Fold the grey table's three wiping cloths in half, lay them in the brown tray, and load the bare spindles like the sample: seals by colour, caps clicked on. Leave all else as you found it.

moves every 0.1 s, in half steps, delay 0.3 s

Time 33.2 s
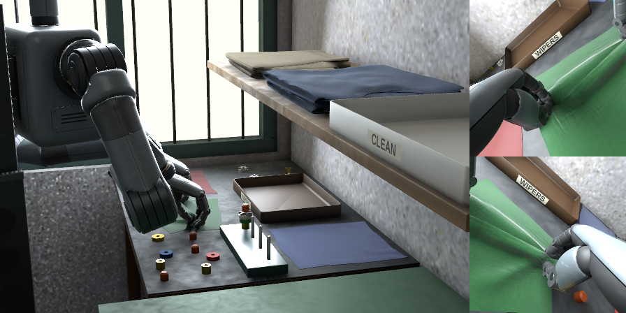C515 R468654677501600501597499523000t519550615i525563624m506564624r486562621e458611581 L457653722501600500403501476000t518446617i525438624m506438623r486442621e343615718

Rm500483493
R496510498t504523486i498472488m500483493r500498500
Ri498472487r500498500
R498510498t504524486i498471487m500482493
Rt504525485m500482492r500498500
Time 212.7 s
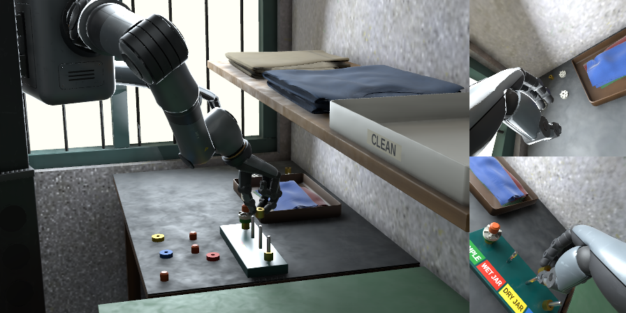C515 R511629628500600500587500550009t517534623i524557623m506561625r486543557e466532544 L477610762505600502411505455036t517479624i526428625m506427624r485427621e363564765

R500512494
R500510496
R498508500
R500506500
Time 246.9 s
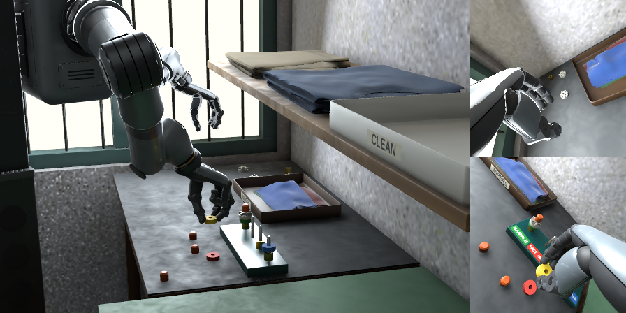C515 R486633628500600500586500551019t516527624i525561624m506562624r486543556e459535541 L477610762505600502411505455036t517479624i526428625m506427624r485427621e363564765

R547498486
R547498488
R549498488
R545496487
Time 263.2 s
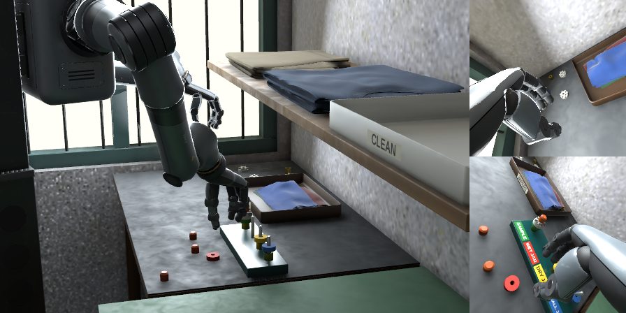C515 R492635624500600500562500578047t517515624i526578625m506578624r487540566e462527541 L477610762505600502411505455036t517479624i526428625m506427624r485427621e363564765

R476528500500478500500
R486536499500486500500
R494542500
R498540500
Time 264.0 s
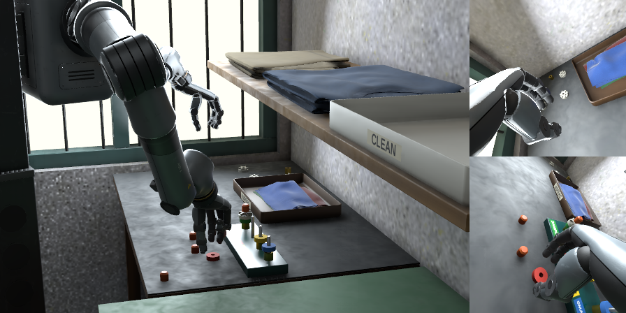C515 R483650625500600500539500592047t517515624i526578625m506578624r487540566e458541541 L477610762505600502411505455036t517479624i526428625m506427624r485427621e363564765

hold
hold
R500500500
hold
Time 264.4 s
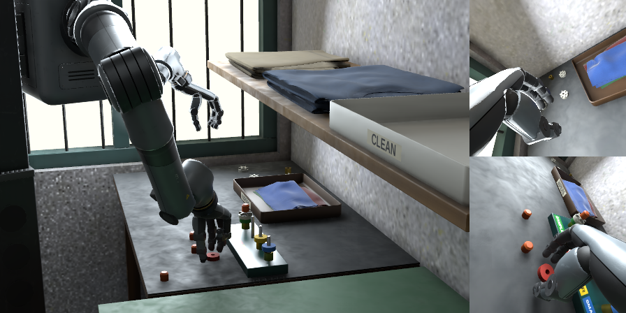C515 R483653625500600500539500592047t517515624i526578625m506578624r487540566e457544541 L477610762505600502411505455036t517479624i526428625m506427624r485427621e363564765

R502500498
R504500498
R504502498
R504502498
R504502498
R504502498
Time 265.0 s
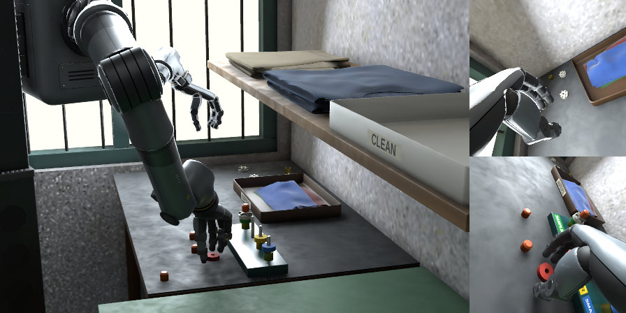C515 R484653624500600500539500592047t517515624i526578625m506578624r487540566e457544541 L477610762505600502411505455036t517479624i526428625m506427624r485427621e363564765

R502504498
R500504500
R500506500
R500506500
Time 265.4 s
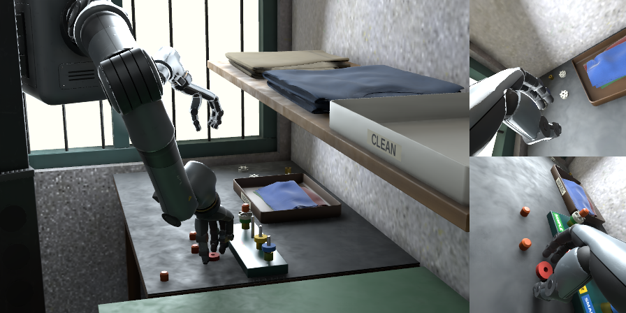C515 R485654624500600500539500592047t517515624i526578625m506578624r487540566e457544542 L477610762505600502411505455036t517479624i526428625m506427624r485427621e363564765

R500500500
R500500498t501501500
hold
hold
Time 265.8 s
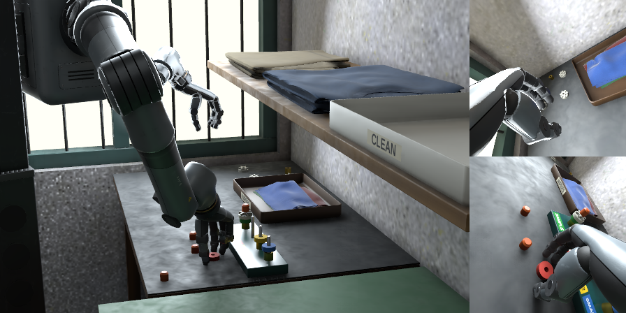C515 R485654624500600500539500592047t516515624i526578625m506578624r487540566e457545542 L477610762505600502411506455036t517479624i526428625m506427624r485427621e363564765

hold
hold
Rt500503500i500497500m500497500
Rt500505500i500495500m500496500
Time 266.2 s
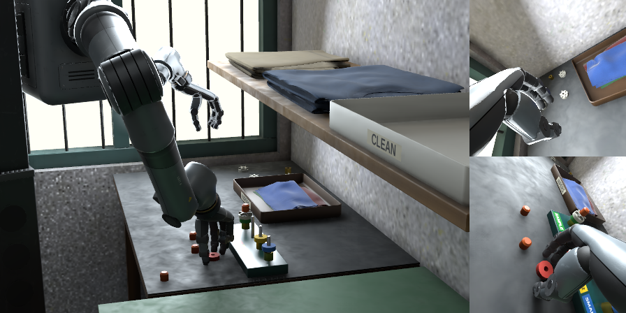C515 R485654624500600500539500592046t517515624i526578625m506578624r487540566e457545542 L477610762505600502411505455036t517479624i526428625m506427624r485427621e363564765

Rm500496500
Rt500505500i500495500m500496500
Rt500505500i500495500m500496500
Rt500505500i500495500m500496500
Rt500505500i500495500m500496500
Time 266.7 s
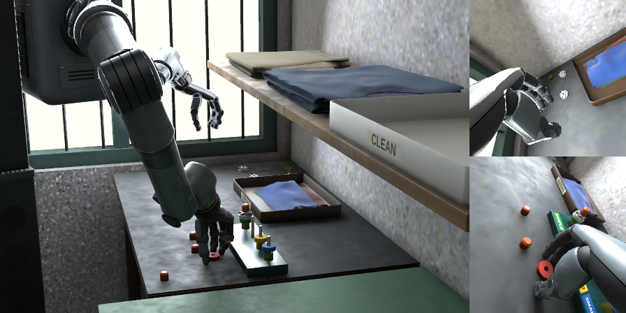C515 R485654624500600500539500592040t517518624i526573625m506574624r487540566e457544542 L477610762505600502411505455036t517479624i526428625m506427624r485427621e363564765

Rt500506499i500495500m500496500
Rt500506499i500495500m500496500
Rt500506500i500495500m500496500
Rt500504500i500495500m500496500
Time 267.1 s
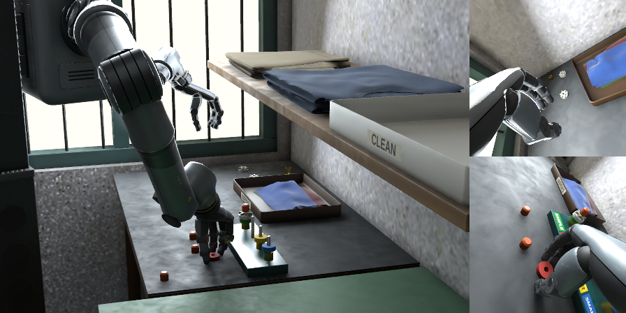C515 R485654624500600500539500592032t517521624i525568625m506570624r487540566e457544542 L477610762505600502411505455036t517479624i526428625m506427624r485427621e363564765

Rt501500500i500499500m500501500
Rt501508498i500496499m500497499r500500499
Rt502516495i499493497m500494497r500500497
Rt501518495i499491497m500492497
Rt501513497i499493498m500494498r500500497
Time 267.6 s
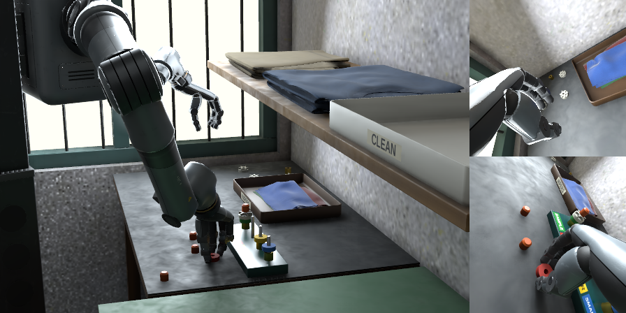C515 R485654624500600500539500592024t517525624i525563625m506566625r487540566e457545542 L477610762505600502411505455036t517479624i526428625m506427624r485427621e363564765

Rt501513497i499492498m500493498r500500497
Rr500500497
Rr500500497
hold
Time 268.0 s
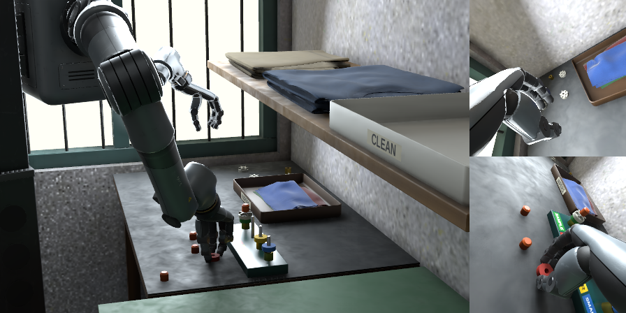C515 R485654624500600500539500592020t517528623i525563625m506565624r487540563e457545542 L477610762505600502411505455036t517479624i526428625m506427624r485427621e363564765

Rr500501497
hold
hold
R500492500r500501499
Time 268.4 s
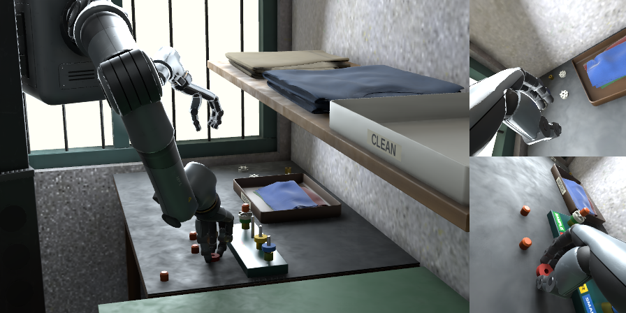C515 R485654624500600500539500592020t517527623i525562625m506565624r487540560e457545542 L477610762505600502411505455036t517479624i526428625m506427624r485427621e363564765

R498484498
R498474496
R498466496
R497462490
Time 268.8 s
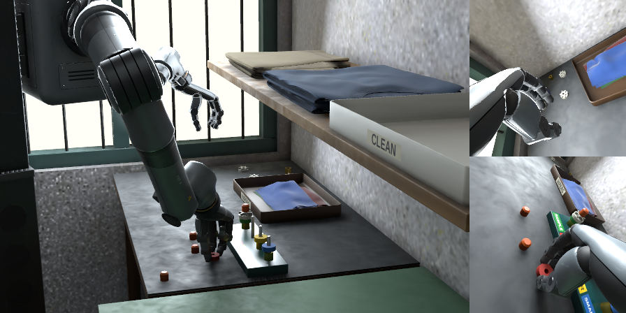C515 R485653624500600500539500592020t517527623i525562625m506565624r487542557e457544541 L477610762505600502411505455036t517479624i526428625m506427624r485427621e363564765

R495462482
R496468470
R497476460t501515496r500501499
R498482454t501517495i499491497m500492497
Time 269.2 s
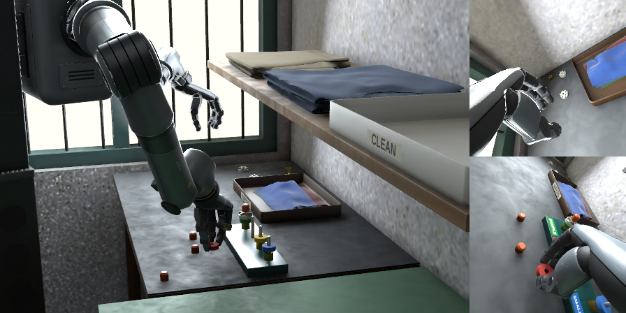C515 R484645621500600500539500592020t517527623i525562625m506565624r487542557e456535539 L477610762505600502411505455036t517479624i526428625m506427624r485427621e363564765

R498484452498500498500t501519495i499490497m500491497
R498482450t502520494i499489496
R498480454500500500500
R499482464502500498500e422508492
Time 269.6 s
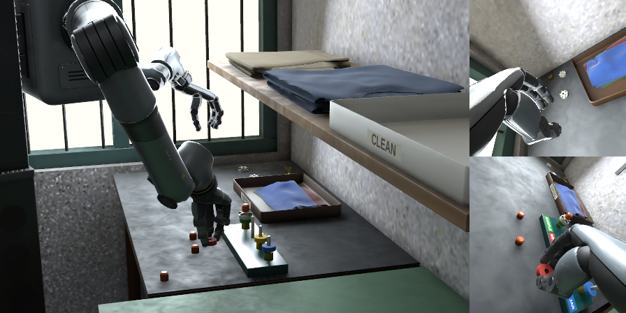C515 R483640612500600500539500592020t516528623i525562625m506565624r486543556e446529536 L477610762505600502411505455036t517479624i526428625m506427624r485427621e363564765

R500486468502498498500e388550499
R497492458498500502500e369572514
R496490450496502502500e382562525
R496486450e401550532
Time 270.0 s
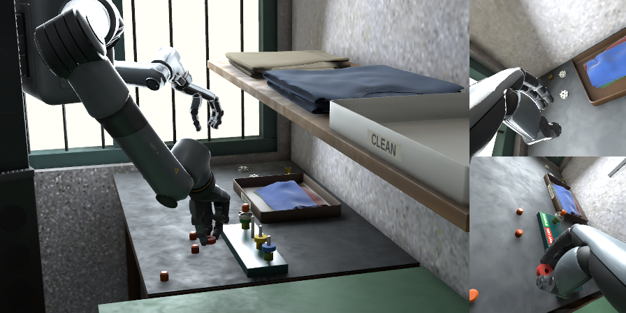C515 R483636605501600501539498592019t516528623i525562624m506564624r486543556e435528535 L477610762505600502411505455036t517479624i526428625m506427624r485427621e363564765

R496484452498500502500e421542534
R496484452e437534533
R496484450e450526530
R496484452e462518525
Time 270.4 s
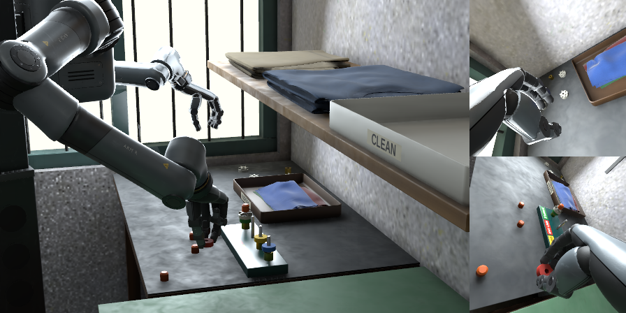C515 R482634595501600500539499592019t516528623i525562624m506564624r486543556e409541539 L477610762505600502411505455036t517479624i526428625m506427624r485427621e363564765

R496484452e472514520
R496482452e477512518
R496482452e479508514
R496484454498500500500e485508513
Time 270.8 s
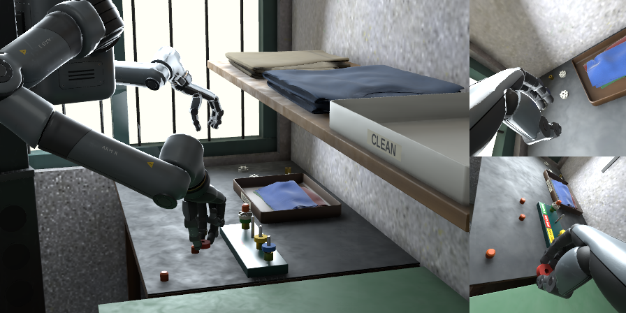C515 R481630583500600500539500592019t516528623i525562624m506564624r486543556e396548547 L477610762505600502411505455036t517479624i526428625m506427624r485427621e363564765

R495486456e487512513
R497486464e489518515
R498490472e493518513
R498492480e497512510
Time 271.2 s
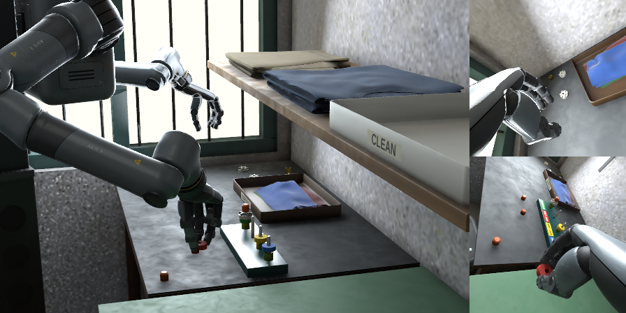C515 R480627574501600500539500592019t516528623i525562624m506564624r486543556e393549550 L477610762505600502411505455036t517479624i526428625m506427624r485427621e363564765

R499496490e500506504
hold
hold
hold
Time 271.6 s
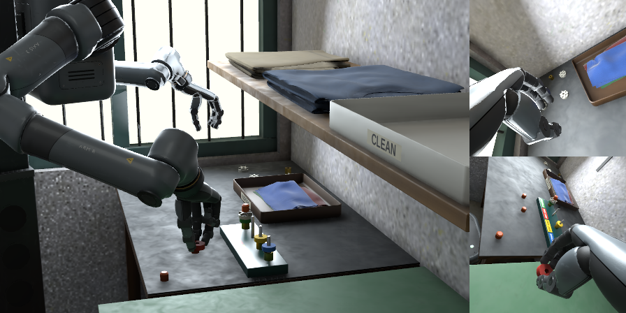C515 R480624569501600500539500592019t516528623i525562624m506564624r486543556e391553553 L477610762505600502411505455036t517479624i526428625m506427624r485427621e363564765

Lt500501500i500498501
Lt500508501i501490502m500494501r500505498
Lt500520501i502482502m500483502r501519486
Lt500528499i503473499m500473501r502531467
Lt500526497i502476497m500472499r501527454
Lr500513461
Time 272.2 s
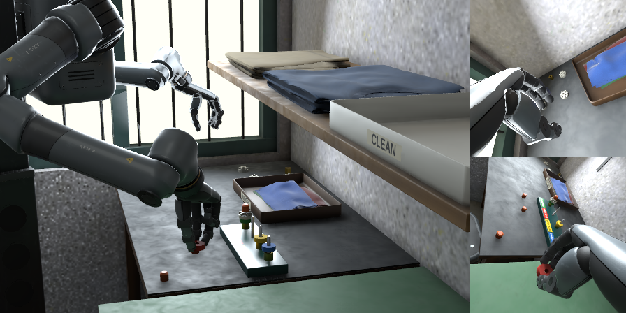C515 R480625569501600500539500592019t516528623i525562624m506564624r486543556e391553553 L477610762505600502411505455039t517481624i526424626m506426625r485428621e363564765

hold
Lr500500492
Lr500500497
L504498502t500495501i499505501m500505500
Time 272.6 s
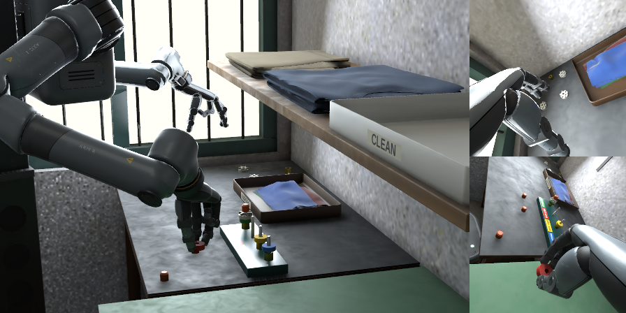C515 R480625569501600500539500592019t516528623i525562624m506564624r486543556e391553553 L477610762505600502411505455096t517511623i529396624m506396625r487460575e363564765

L510498505500498500500t500489502i499511501m500511500
L519496510t500487502i499511501m500512500
L529494514500496498500t500488501i499512500m500512500
L536490521502494498500i499511500m500512500
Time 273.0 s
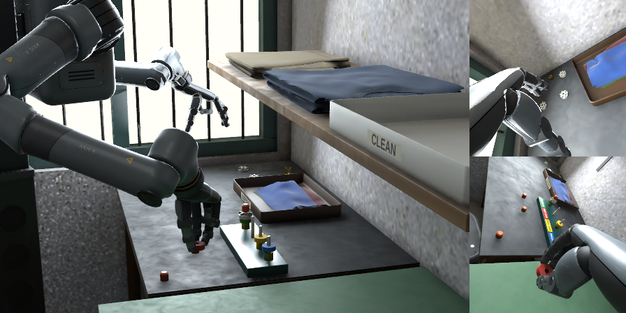C515 R480625569501600500539500592019t516528623i525562624m506564624r486543556e391553553 L478609762505600502411506455096t517511622i529398625m506396625r487460567e364564765

L542490523502494498500i499511500m500512500
L546488524502494498500t500497498i499511500m500512500
L546488526502494498500t500492499i499511500m500512500
L546488526502494496500t500490500i499506500m500507500
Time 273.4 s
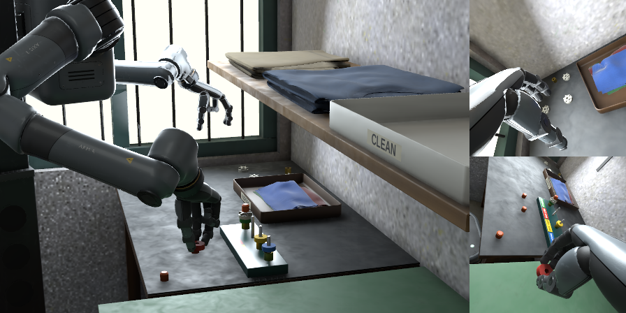C515 R480625569501600500539500592019t516528623i525562624m506564624r486543556e391553553 L483608765506600503412506452070t517497625i527411625m506410625r487460567e368565766

Rt503519494i499491497m500490496 L546488526502492496500t500489500i499506500m500505500
L544488525502492498500t500489500m500503500
L544488525502494498500t500490499i499507499m500507499r500500499
L546490524502494496500t500501500i500501500m500502500r500500501
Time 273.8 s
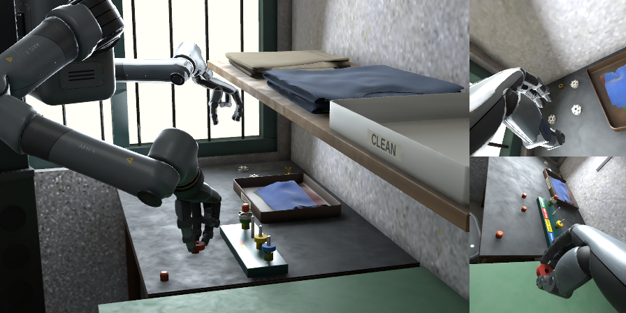C515 R480625569501600500539500592019t516528623i525562624m506564624r486543556e391553553 L493606771507600504415508449050t517490624i526424625m506424625r487460567e378567765

L546488524502494496500t500498500r500500501e544492497
L546488526502494498500e544488499
L546488526502492498500i500499500
L546490526502492498500t500499500r500500499
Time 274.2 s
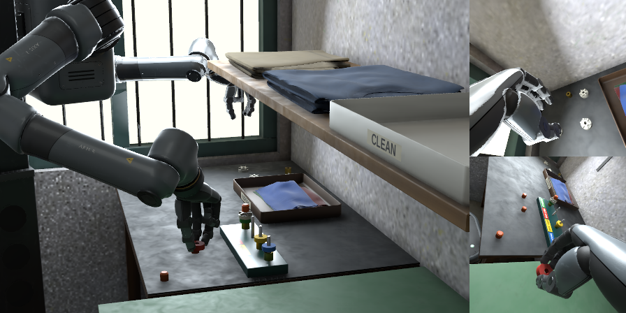C515 R480625569501600500539500592019t517528623i525562624m506564624r486543556e391553553 L503603776508599506418510444034t517480623i526429624m506429624r487460566e388567765

L546488526502494496500
L542488523502494496500
L536490521502494498500
L531492518500496498500
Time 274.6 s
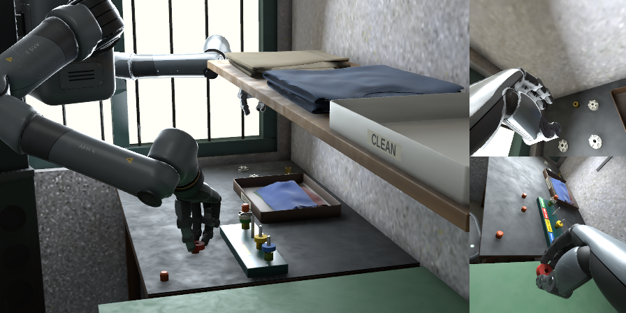C515 R480625569501600500539500592019t517528623i525562624m506564624r486543556e391553553 L513601782509599507421511440035t517479624i526427625m506428625r487460567e398565764

L523494512500496498500
L513496507
hold
L500498502
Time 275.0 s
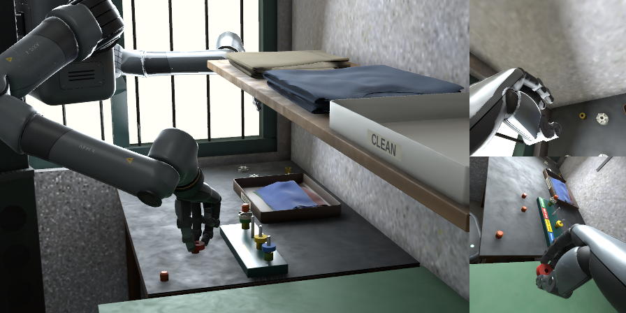C515 R480625569501600500539500592019t517528623i525562624m506564624r486543556e391553553 L522599787510599508424513437035t517479624i526427625m506428625r487460566e408562761

hold
hold
L500502500
L500506500
